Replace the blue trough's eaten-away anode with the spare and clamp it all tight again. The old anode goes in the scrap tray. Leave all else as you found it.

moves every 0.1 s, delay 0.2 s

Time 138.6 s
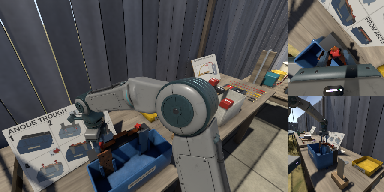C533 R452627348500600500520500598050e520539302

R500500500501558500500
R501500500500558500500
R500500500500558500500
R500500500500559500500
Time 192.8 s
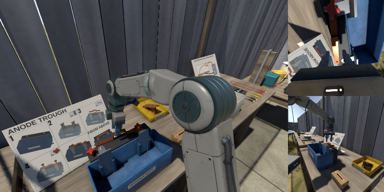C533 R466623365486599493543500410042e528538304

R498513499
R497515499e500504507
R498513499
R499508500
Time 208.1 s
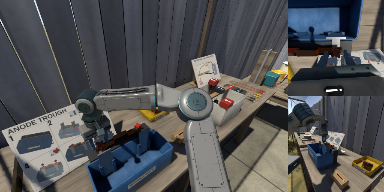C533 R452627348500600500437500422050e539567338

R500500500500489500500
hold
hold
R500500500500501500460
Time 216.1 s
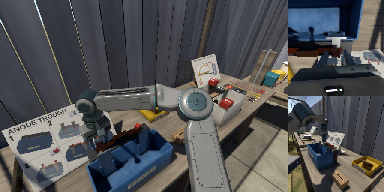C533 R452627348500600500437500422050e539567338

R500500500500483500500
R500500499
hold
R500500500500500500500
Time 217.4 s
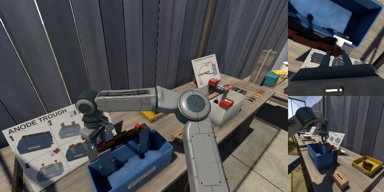C533 R452627348500600500439500420037e539566337

R501500500500558499500e495479483
R501500500500558500500
R501500500500557499500
R500500500500557499500
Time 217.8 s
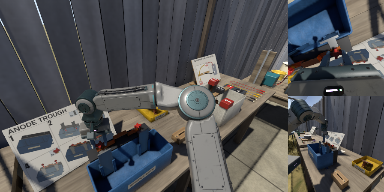C533 R452627348500600500401500489037e538558330

R500500500500558499500e491483482
R500500500500558499500
R500501500500557499500
R500501500500557499500
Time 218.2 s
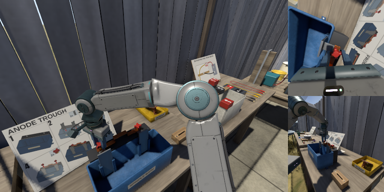C533 R452627348499600500424500565037e534550322

R500501501500557499500e489489483
R500501501500557499500
R500501501500557499500
R500501501500558499500
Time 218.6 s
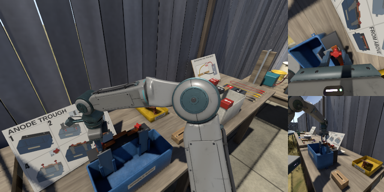C533 R452627348499600500494500600037e530545315

R500501501500558499500
R500501501500557499500e490494489
R500501501500557499500
R500501501500557499500
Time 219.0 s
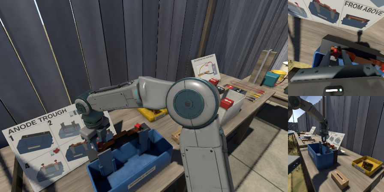C533 R452627348500600500568500573037e525541308

R500501501500558499500
R500501501500558499500
R501501501500557499500
R501501501500557499500
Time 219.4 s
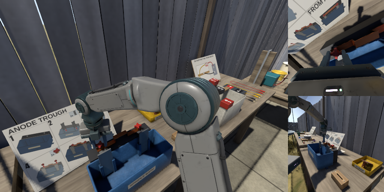C533 R452627348500600500600500501037e521539303

R501501501500557499500e493499494
R501501501500557499500
R501501501500557499500
R501501501500558499500
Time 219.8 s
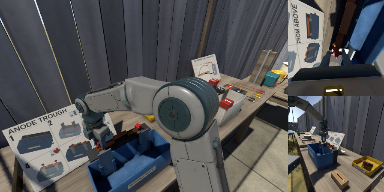C533 R452627348499600500570501428037e519538300

R501501501500558499500
R502501501500551499500
R502501501500541499500
R502501501499527499500
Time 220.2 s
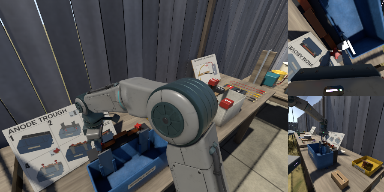C533 R452627348499600500496500400037e516537296

R502501500499513499500
hold
hold
R502501500499499499513
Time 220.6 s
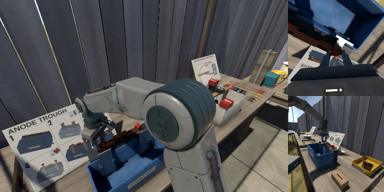C533 R452627348499600501464500407037e515537295

hold
R501501500
hold
R499500500500496500500
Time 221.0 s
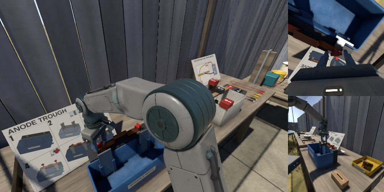C533 R452627348500600500465500406050e515537295

R500500500500477500500
R500500500500456500500
R501500500500444500500e509502510
R501500500500442500500
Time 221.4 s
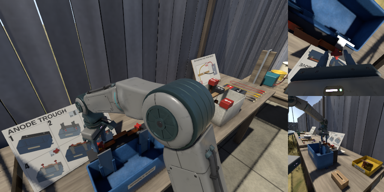C533 R452627348500600500485500401050e515537296

R501500500499442500500
R499500499499441500500
R499500500499441501500
R500500500499442501500
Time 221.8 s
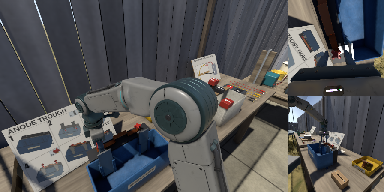C533 R452627348500600500562500421050e519538300

R501500500500442500500
R500500500500442500500e510504512
R500499500500442500500
R501500501499442501500
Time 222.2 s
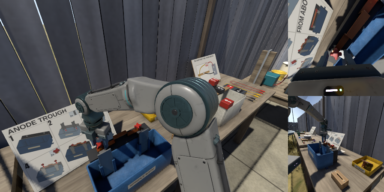C533 R452628348500600500600500492050e522539304

R500500500499442501500
R500500500500442500500
R500500500500441500500e510508516
R500500499500441500500
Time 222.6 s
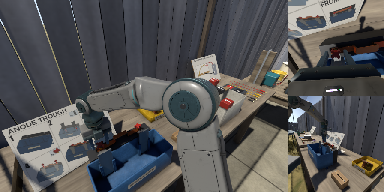C533 R452628348500600500574501567050e526542309

R500500500500442500500
R500500500500442500500
R500499500499442500500e512514520
R500500501499442500500
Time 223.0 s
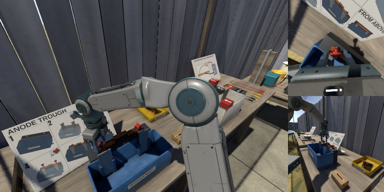C533 R452628348500600500500500600050e530545316

R500500500500442501500
R500500499500442501500
R501500500500442500500e510518520
R500500501500442500500
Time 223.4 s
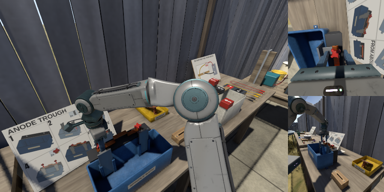C533 R452627348500600500427500568050e535551323

R499500500500442500500
R500499499500442500500
R500500500500442500500e506522520
R500500501500442500500
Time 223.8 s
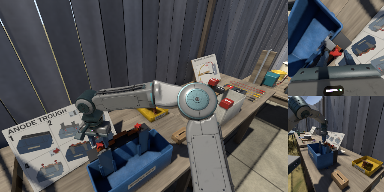C533 R452627348500600500400500493050e538559331

R500500500500441500500
R500500499500444500500e503522515
R500500500499459500500
R500501501499476500500
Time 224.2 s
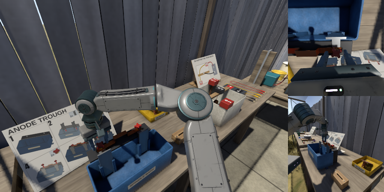C533 R452628348500600500438500422050e539568338

R500500499500489500500
hold
hold
R500500501500501500460
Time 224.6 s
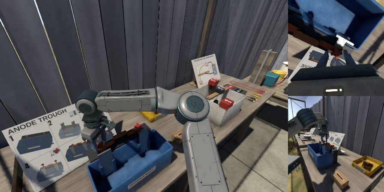C533 R452628348500600500465500406050e539571340

R500500500500501500460
R500500500500500500461
hold
R501500501500504500500
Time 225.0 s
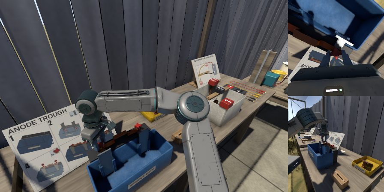C533 R452628348500600500465500406037e539571340

R501500501500523500500
R501500501500543500500
R501500501500555500500e498481486
R501500501500558500500
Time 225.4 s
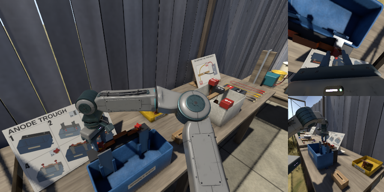C533 R452628348500600500440500420037e539567338

R500500501500559500500
R500500501500559499500e494479483
R500500500500559499500
R500500501500558499500
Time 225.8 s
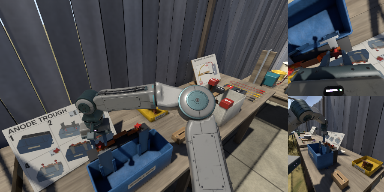C533 R452627348500600500401499489037e538559331

R501500501500558499500e491482481
R501500501500558499500
R500500501500558499500
R500501501500558499500e488486482
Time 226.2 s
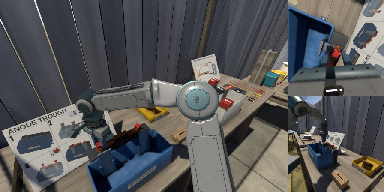C533 R452627348499600500424499565037e535551323

R500501501500558498500
R500501501500558499500
R500501501500558499500
R500501501500558499500e489492486
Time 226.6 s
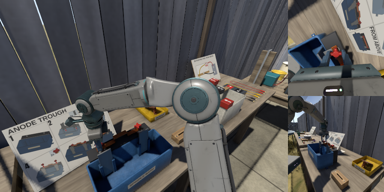C533 R452627348499600500495500600037e530545315

R500501501500558499500
R500501501500558499500
R500501501500558499500
R500501501500558499500
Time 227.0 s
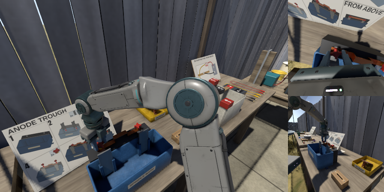C533 R452627348500600500569500572037e526542309

R500501501500558499500
R501501501500558499500e492497491
R501501501500558499500
R501501501500558499500
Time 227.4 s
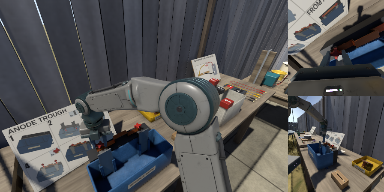C533 R452627348499600500600501499037e522539304

R501501501500558499500
R501501501500556499500
R501501501500547499500
R501501501500535499500
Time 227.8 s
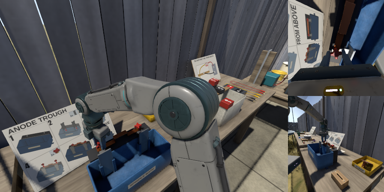C533 R452627348499600500569501427037e519538300

R501501501500519499500
hold
R501501501500501499500
hold
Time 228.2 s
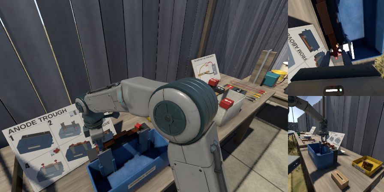C533 R452627348499600500542501409037e518538298

R501501501500500499513
hold
hold
hold
R500500499500496500500
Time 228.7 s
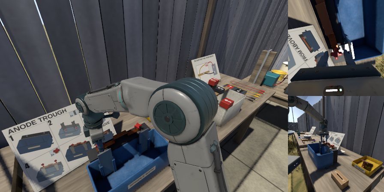C533 R452628348500600500541500409050e517538298

R500500500499476500500
R500500500499455500500e507502510
R500500500500443500500
R501500500500441501500
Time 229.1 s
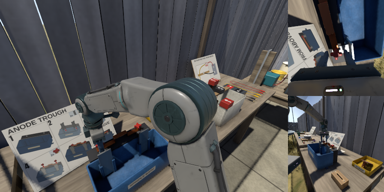C533 R452628348500600500560500420050e518538300

R500500500500441500500
R500500500500441500500
R500500500499441500500e510505513
R501500500499440500500
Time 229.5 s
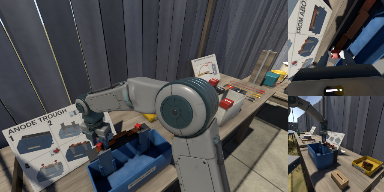C533 R452628348500600500599500489050e522539304

R501500501499440500500
R499499499500441501500
R500500499500441501500e512508516
R500500500500441500500
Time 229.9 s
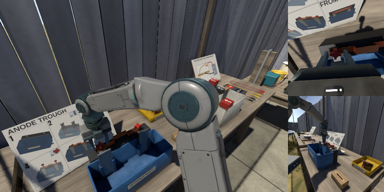C533 R452628348500600500574500567050e526542309

R500500501500441500500
R499499500500441500500
R501500500500441500500e512513519
R501500500499441500500
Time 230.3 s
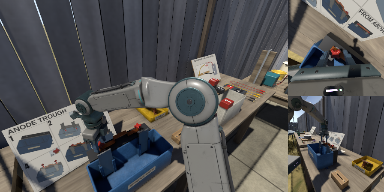C533 R452628348500600500500500600050e530546316

R500500500499441500500
R499500500500441501500
R500500500500441501500e510518520
R501500500500440500500
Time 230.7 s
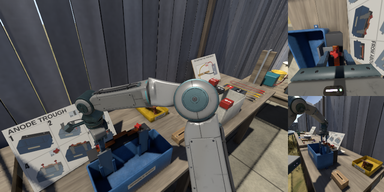C533 R452628348500600500426500567050e535552324

R500500500500440500500
R500500500500444500500e506521519
R500500500500459500500
R500500500500475500500
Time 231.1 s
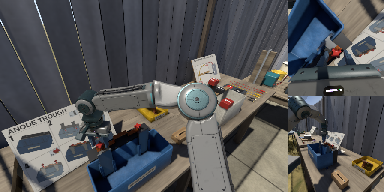C533 R452628348500600500401500489050e538560332

R500500499500489500500
hold
hold
R500500500500500500460
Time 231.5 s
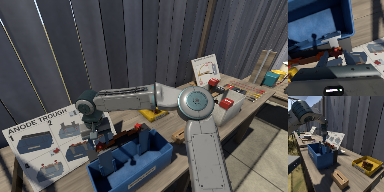C533 R452628348500600500409500458050e539562334

R500500500500500500460
R500500500500500500461
hold
R500500500500504500500
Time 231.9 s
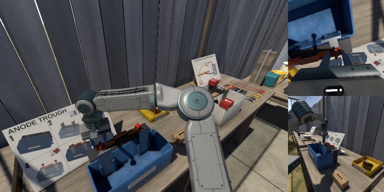C533 R452628348500600500409500458037e539562334

R501500500500522500500
R501500500500542500500
R501500500500553500500e495482484
R500500500500556500500
